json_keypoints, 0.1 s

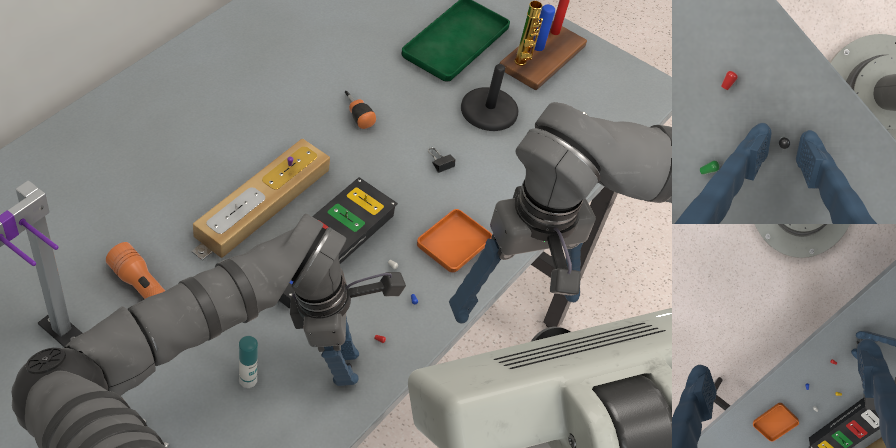R 400 -115 279, 0 0 -100, -12 99 0, 124. L 485 54 19, -5 -25 -97, -99 17 1, 24. Camera -251 255 1252, 62 -14 -77, -14 -99 7
{"right": {"points": [399.6, -115.0, 399.3, 408.1, -186.3, 279.3, 391.0, -43.4, 279.4]}, "left": {"points": [490.7, 84.0, 134.9, 462.7, 58.0, 19.0, 506.4, 50.4, 18.6]}}

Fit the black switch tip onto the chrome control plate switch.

{"left": {"points": [482.4, 84.3, 136.2, 461.0, 52.8, 20.3, 505.3, 53.4, 20.4]}}
